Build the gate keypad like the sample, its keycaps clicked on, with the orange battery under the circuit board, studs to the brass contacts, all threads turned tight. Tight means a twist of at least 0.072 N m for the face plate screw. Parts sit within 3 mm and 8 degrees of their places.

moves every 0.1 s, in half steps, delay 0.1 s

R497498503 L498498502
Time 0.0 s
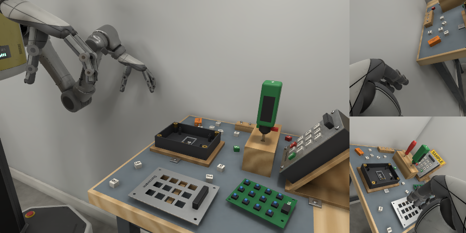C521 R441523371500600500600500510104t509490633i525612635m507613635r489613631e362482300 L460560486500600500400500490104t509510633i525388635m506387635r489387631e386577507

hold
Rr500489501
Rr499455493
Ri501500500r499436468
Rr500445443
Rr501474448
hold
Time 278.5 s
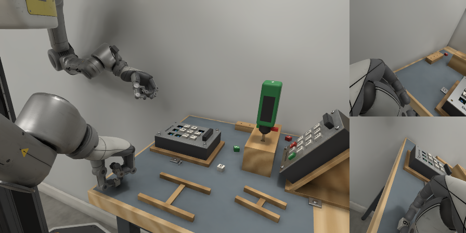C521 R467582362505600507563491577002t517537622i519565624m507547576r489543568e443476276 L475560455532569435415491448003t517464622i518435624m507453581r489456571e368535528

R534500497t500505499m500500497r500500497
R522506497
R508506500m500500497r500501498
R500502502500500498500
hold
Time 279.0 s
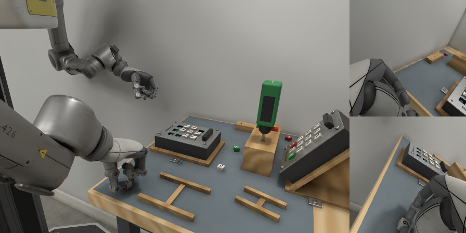C521 R473583361505600507563491578002t517537622i519565624m507547571r489544564e444475277 L475560455532569435415491448003t517464622i518435624m507453581r489456571e368535528

Rt500505498m500501499r500501499
hold
Rt500503499i500497499
Rt500500501i500499500m500499501r500499501
Rt500499500i500501500
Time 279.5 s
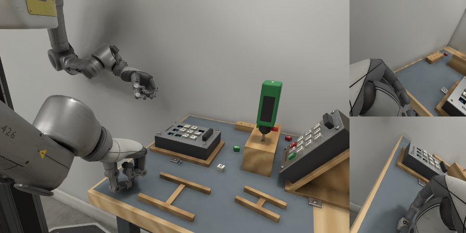C521 R473583361506600507563491578003t517537622i518565624m507548570r489545563e444476277 L475560455532569435415491448003t517464622i518435624m507453581r489456571e368535528

Rt500499500
Rt500499499i500501499
Rt500499500i500501500
Rt499496500i499504500
hold
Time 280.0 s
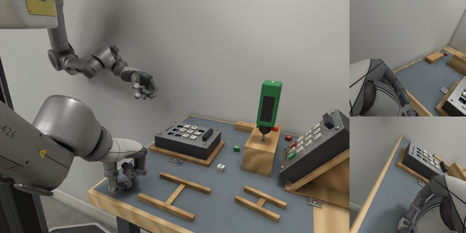C521 R473583361506600507563491578006t517535623i518567624m507547571r489544564e444476277 L475560455532569435415491448003t517464622i518435624m507453581r489456571e368535528

Ri500502500m500500503r500500503
Rm500500506r500499505
R498492500m500500507r500499506
R498478500m500501506
R500462498r500500503
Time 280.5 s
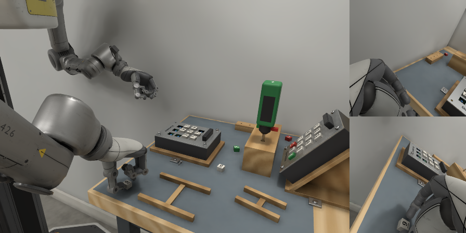C521 R473582361506600507563491578010t517532623i518570624m507546577r489543569e444475276 L475560455532569435415491448003t517464622i518435624m507453581r489456571e368535528

R504450491e502452491
R510456488m500500501
R511480485
R510498488
hold
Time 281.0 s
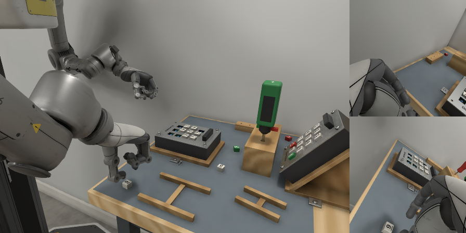C521 R475573358506600507563491578010t517532623i518570624m507547580r489543571e444466274 L475561455532569435415491448003t517464622i518435624m507453581r489456571e368534528

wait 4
R497498503
hold
hold
hold
R490494512500510500500
R484492520500520500500
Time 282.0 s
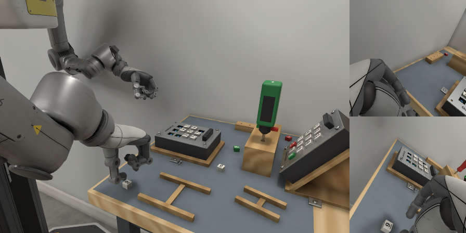C521 R475574358506600507563491578010t517532623i518570624m507547580r489543571e443466274 L475560455532569435415491448003t517464622i518435624m507453581r489456571e368534528

R486508520500526500500
R488524513500526500500
R493520508
hold
hold
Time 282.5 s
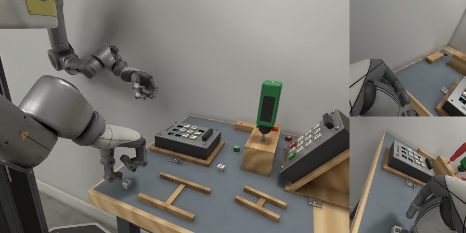C521 R473577362506600506576491565010t517532623i518570624m507547580r489543571e444473276 L475560455532569435415491448003t517464622i518435624m507453581r489456571e368534528

hold
hold
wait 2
R500498500500502500500
hold
hold
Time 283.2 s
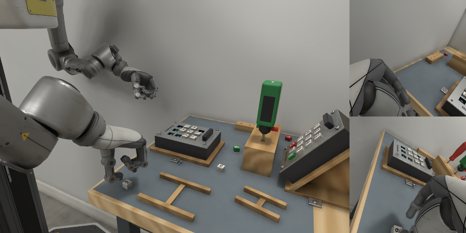C521 R473577361506600506576491564010t517532623i518570624m507547580r489543571e444473276 L475560455532569435415491448003t517464622i518435624m507453581r489456571e368534528

R498498502
hold
R498504502
R496518501
R496526501500502498500
R498528500e506522507
R498522500
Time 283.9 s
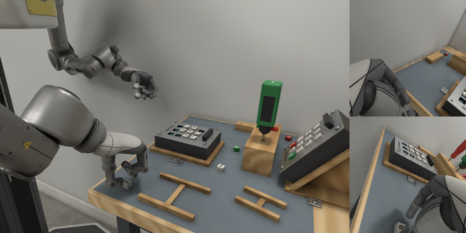C521 R473581362507600506577491563010t517532623i518570624m507547580r489543571e444476277 L475560455532569435415491448003t517464622i518435624m507453581r489456571e368534528

R498510500
R497500503
hold
hold
Rt501504500i500496500
Rt501506500i500495500
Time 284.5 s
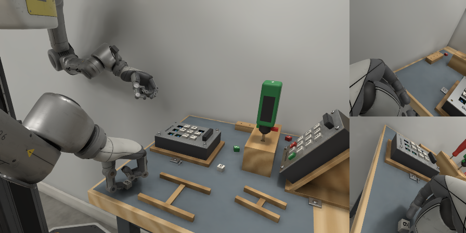C521 R473583361507600506577491563010t517532623i518570624m507547580r489543571e445478277 L475560455532569435415491448003t517464622i518435624m507453581r489456571e368535528

Ri500495500
Rt501506500i501494500
Rt500502499i500497499
Rt500505498i501495497m500500498r500501498
R499496504i501495497m500500496r500500497
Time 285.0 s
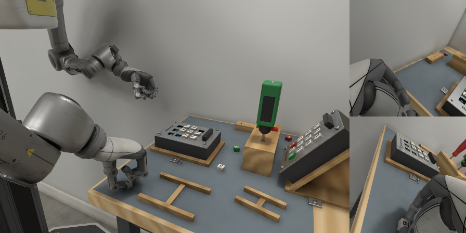C521 R473583361507600506577491563003t517537623i518565625m507547580r489543571e445478277 L475560455532569435415491448003t517464622i518435624m507453581r489456571e368535528

R502490508t500506498i501494497r500500497
R506490519m500500497r500500497
R511494532m500500497r500500497
R514500534m500500497r500500497
R507506523
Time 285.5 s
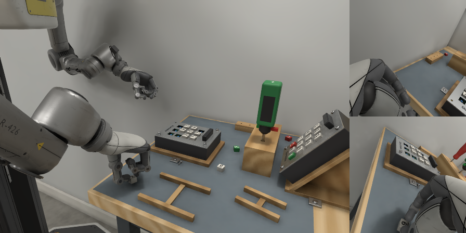C521 R475582366507600506577491563001t518538622i519564623m507547574r489544566e447479279 L475560455533569435415491448003t517464622i518435624m507453581r489456571e368535528

R503506512m500500497r500501497
hold
hold
Ri501496499m500501498r500501499
hold
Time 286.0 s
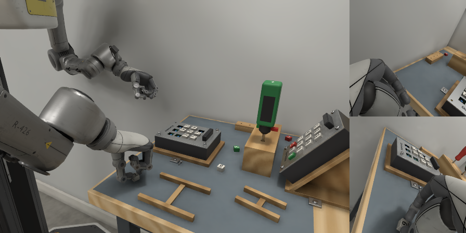C521 R476582368507600506577491563002t517537622i519564623m507547571r489545563e449482280 L475560455533569435415491448003t517464622i518435624m507453581r489456571e368535528

Rt500503499i500498499m500500499
Rt500499500i499500500m500499501r500499500
Ri500501500
Rt500499500i500501500
Rt500499500i500502500
Rt500498500i500502500
Rt499495500i499506500
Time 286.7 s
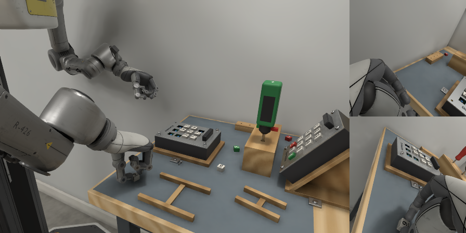C521 R476583368507600506577491563003t517536622i519564623m507547571r489544562e449482280 L475560455532569435415491448003t517464622i518435624m507453581r489456571e368535528

hold
Rm500500503r500500503
Ri500501501m500500506r500499506
R498492500i500500501m500500507r500499506
R498478500m500500506r500500505
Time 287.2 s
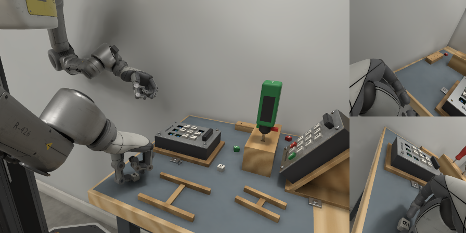C521 R476583368507600506577491563011t517531622i518570623m507547573r489544565e449482280 L475560455532569435415491448003t517464622i518435624m507453581r489456571e368535528

R500462498r500500503
R502448491r500500502
R505458485e502454489
R506482482m499500501r500500501e503468493
R507498484e497486495
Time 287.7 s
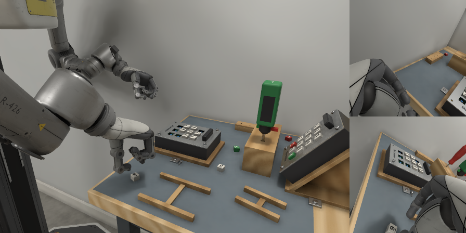C521 R477574366507600506577491563011t517531622i518570624m507547579r489543571e449474278 L475560455532569435415491448003t517464622i518435624m507453581r489456571e368534528

Re495496495
hold
hold
R495490507500506500500
R495486513500512500500t500503499i500497499m500501499r500500499
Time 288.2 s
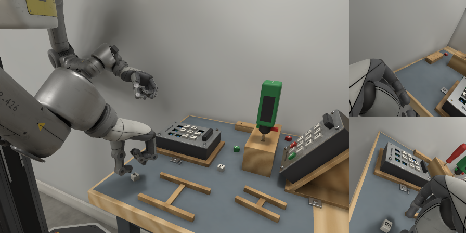C521 R478574364507600506577491563011t517531622i518570624m506546580r489543571e448472277 L475560455532569435415491448003t517464622i518435624m507453581r489456571e368535528

R492496520500520500500t500501500i500499500m500501500r499500500
R489512523500524500500t500502499i500497499r500500499
R489520517498522500500t500499501i500500501m500500501r500500501
R492520510498516500500
R495512505500510500500
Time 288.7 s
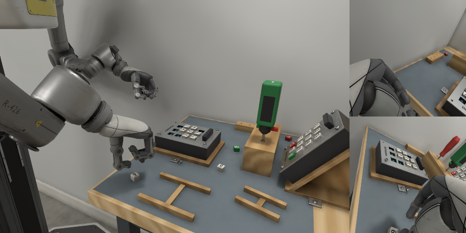C521 R477575368507600505587491549009t517533621i518569623m506547580r489543571e449480280 L475560455532569435415491448003t517464622i518435624m507453581r489456571e368535528

R498504502500504498500
hold
hold
R498510500
R498524500500502500500
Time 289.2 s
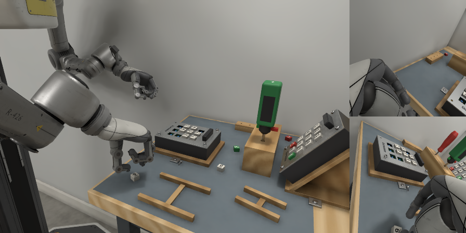C521 R476577369508600504589491545010t517532622i518570624m506547580r489543572e449483281 L475560455532569435415491448003t517464622i518435624m507453581r489456571e368535528

R498530500e502520508
R498526500e504516509
R498514500
hold
hold
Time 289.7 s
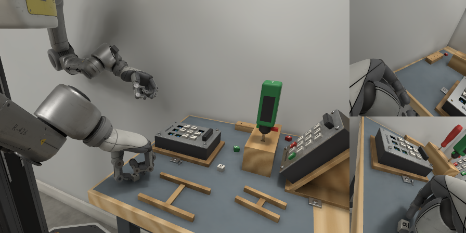C521 R476583368508600504589491545010t517532622i518570624m506547580r489543572e449487282 L475560455532569435415491448003t517464622i518435624m507453581r489456571e368534528

hold
Rt500504500i500495500
Rt501505500i501494500
Rt501506500i501494500
Rt501506500i501494499
Rt500502499i500497498r500500499
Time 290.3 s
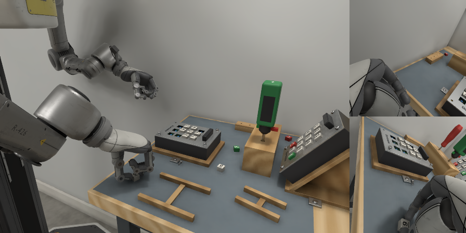C521 R476583369508600504589491545004t517536623i519565625m506547580r489543572e449487282 L475560455532569435415491448003t517464622i518435624m507453581r489456571e368534528

Rt500505498i500494497m500500497r500500497
R499496504
R500490508t501506498i501494497m500500496r500500497
R506490519t500506498i501494498m500500497r500500497
R513494532t500506498m500500497r500500497
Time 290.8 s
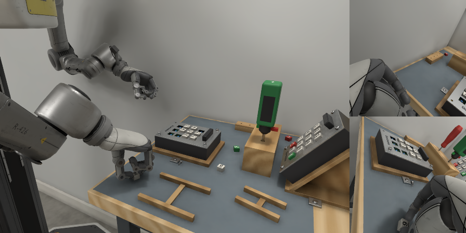C521 R476582369508600504589491545003t517537622i519564624m507547577r489543569e449487282 L475560455532569435415491448003t517464622i518435624m507453581r489456571e368534528

R512500534t500505498m500500497r500500497
R507506523
R503506512m500500497r500501497
hold
R498500500
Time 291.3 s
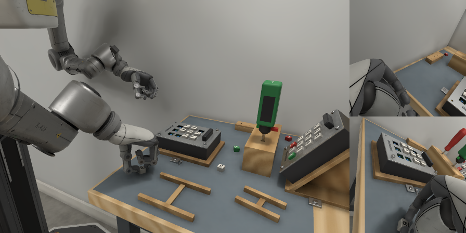C521 R479583375508600504589491545003t517537622i519564624m507547573r489544564e452491286 L475561455532569435415491448003t517464622i518435624m507453581r489456571e368534528

Rt500505499m500501498r500501499
hold
hold
hold
R498500500
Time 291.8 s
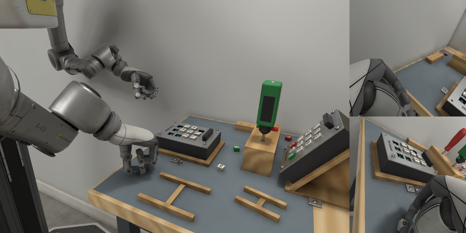C521 R479583375508600504589491545003t517537622i519564624m507548570r489545562e452491286 L475560455532569435415491448003t517464622i518435624m507453581r489456571e368534528

hold
hold
R498500500t500503499i500497499
Rt500500499i500499500
Rt500499500i500501500
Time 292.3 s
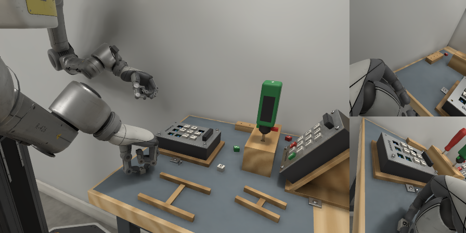C521 R479583375508600504589491545004t517536622i518564624m507548570r489545562e452491286 L475560455532569435415491448003t517464622i518435624m507453581r489456571e368534528

hold
Rt500499500i500501500
Rt500499500i500502500
Rt499495500i499506500m500500501
Rt499495500i499507499m500499505r500499504
Rt499497500i499504499m500499507r500499506
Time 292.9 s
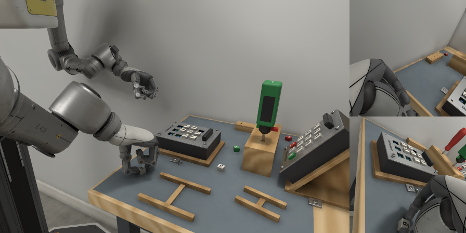C521 R479583375508600504589491545008t517534622i518567624m507548570r489545562e452491286 L475560455532569435415491448003t517464622i518435624m507453581r489456571e368534528

Rm500499508r500499506
R498490500i500499500r500499505
R498478500
R499464496m500500502e506474490
R500450490r500500501e505460485
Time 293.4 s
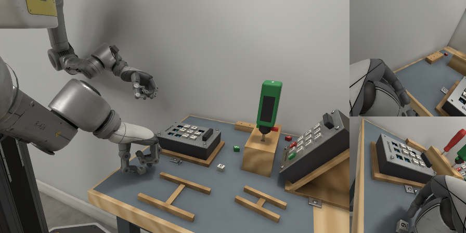C521 R479581375508600504589491545012t516530622i518571624m507547579r489543570e452490285 L475560455532569435415491448003t517464622i518435624m507453581r489456571e368534528

R502456483e498460484
R502480481e495472487
R500498484
hold
hold
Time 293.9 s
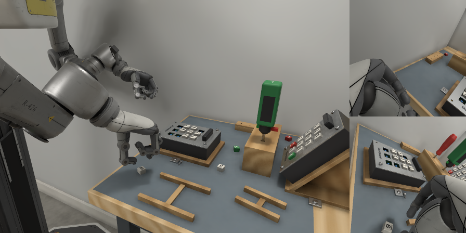C521 R480574371508600504589491545012t516530622i518571624m507546580r489543571e452482282 L475560455532569435415491448003t517464622i518435624m507453581r489456571e368534528

hold
R497494513500506500500t500502500i500498500
R493492522500510500500t501505499i501495498m500501499r500500499
R493508524500512500500t500502499i500498499m500501500r500500501
R494524518500512498500t500500501i500500501
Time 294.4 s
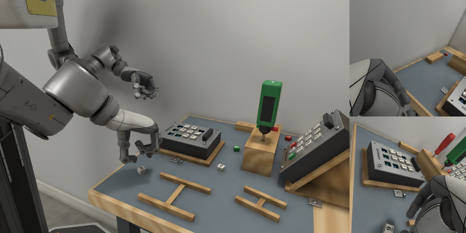C521 R480573373508600504591492541010t517532622i518569623m507546580r489543571e452484283 L475560455532569435415491448003t517464622i518435624m507453581r489456571e368534528

R496520509t500498500i500502501m500500501r500500501
R497506503
R498498500500500500500
hold
R498500502
R498512500
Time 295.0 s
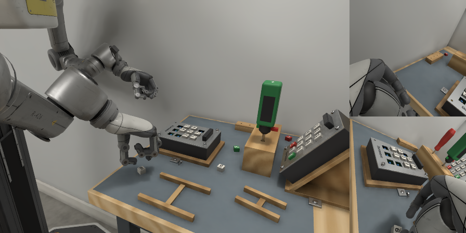C521 R479577375508600503593491536011t517532622i518570624m507547580r489543572e452490285 L475560455532569435415491448003t517464622i518435624m507453581r489456571e368534528

R498524500500498500500
R498528500e506512509
R498526500
R498514500
hold
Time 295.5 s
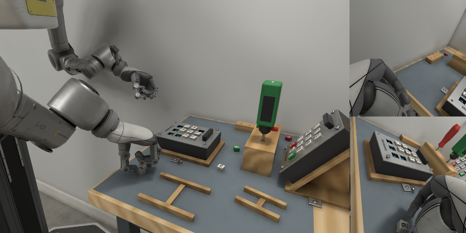C521 R479583375508600504592491537011t517532622i518570624m507547580r489543572e452493287 L475560455532569435415491448003t517464622i518435624m507453581r489456571e368535528

R498498500
hold
Rt500501500i500498500
Rt500504500i500495500
hold
Rt500504501i500495500
Rt501504500i501495500
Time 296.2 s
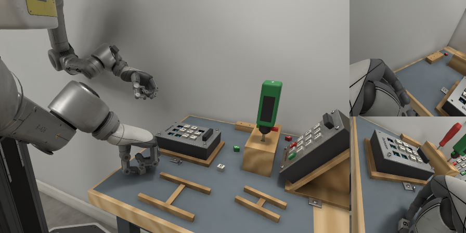C521 R479583375508600504592491537006t517535622i518566624m507547580r489543572e452493287 L475560455532569435415491448003t517464622i518435624m507453581r489456571e368535528

Rt499500500i500499499
Rt500503499i501497498m500500499r500500498
Rt500504498i500496497m500500496r500500497
R497498503i501495498r500500497
R497494507t500504499m500500496r500500497
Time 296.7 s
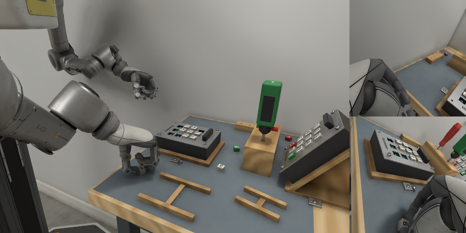C521 R479583375508600504592491537004t517536622i519564623m507547578r489543570e452493287 L475560455532569435415491448003t517464622i518435624m507453581r489456571e368535528

R497488513t500504499m500500497r500500497
R496490528t500504499m500500497r500500497
R494496538t500504499m500500497r500500497
R495504532t500504499m500500497r500501497
R496508517
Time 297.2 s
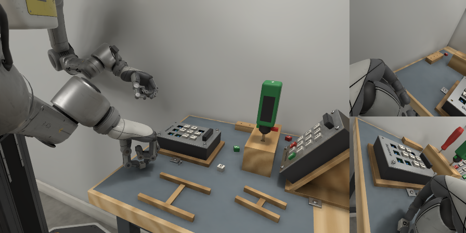C521 R479582381508600504592491537003t517536622i519564623m507547573r489543566e454497290 L475560455532569435415491448003t517464622i518435624m507453581r489456571e368535528

R497506507m500501498r500501498
hold
Rr500501498
hold
Rt500503499i500497499
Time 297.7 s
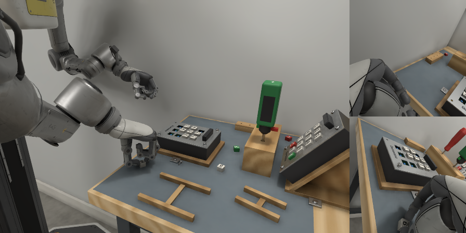C521 R478583383508600504592491537004t517536622i519564623m507548570r489545562e454499292 L475560455532569435415491448003t517464622i518435624m507453581r489456571e368535528

Rt500501500i500499500r500500501
Rt500499500i500501500r500499501
hold
Rt500499500
Rt500499500i500501500
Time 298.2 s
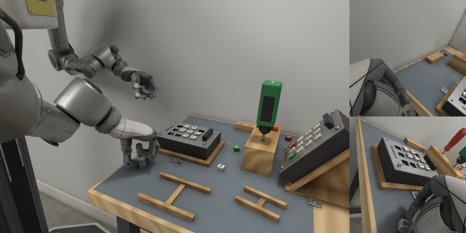C521 R478583383508600504592491537006t517535622i519565624m507548570r489545563e454499291 L475560455532569435415491448003t517464622i518435624m507453581r489456571e368535528

Rt500497500i500503500
Rt500496500i500503500
Rt500497500i500503500m500499503r500500503
Ri499502500m500499506r500499505
R498496500i499502500m500499507r500499506
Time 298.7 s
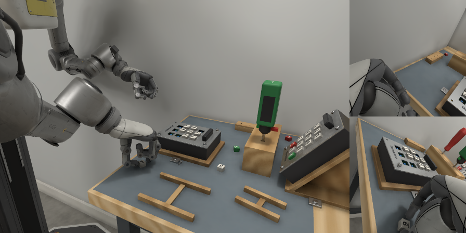C521 R478583383508600504592491537011t517531622i519569624m507547572r489544564e454499291 L475560455532569435415491448003t517464622i518435624m507453581r489456571e368535528

R498484500m500500506r500499505
R498470500m500500504r500500504e509482496
R498456492
R500450484
R500470482m500500501
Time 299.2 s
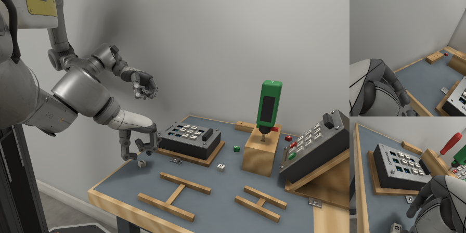C521 R478576382508600504592491537011t517531622i518571624m507547579r489543571e455495290 L475561455532569435415491448003t517464622i518435624m507453581r489456571e368534528

R500492482
hold
R499500496
hold
hold
R497494513500502500500t500501500i500499500
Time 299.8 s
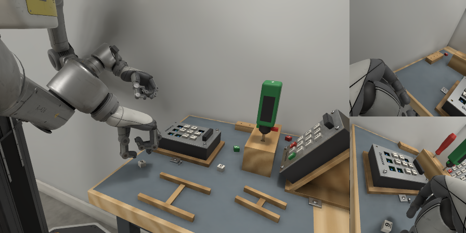C521 R479574378508600504592491537011t517531622i518571624m507547580r489544571e454491287 L475560455532569435415491448003t517464622i518435624m507453581r489456571e368534528

R495492524500506500500t500503500i500497499
R495508524500508500500t500501500i500499500e513528524
R496524517498506500500e509530523
R498518509e503520514
R498506502
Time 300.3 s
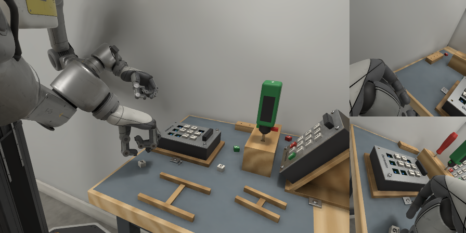C521 R478576383508600503594492533009t517533622i518569624m507547580r489544571e455496291 L475560455532569435415491448003t517464622i518435624m507453581r489456571e368534528

hold
hold
R498510500
R498524500
R498528500
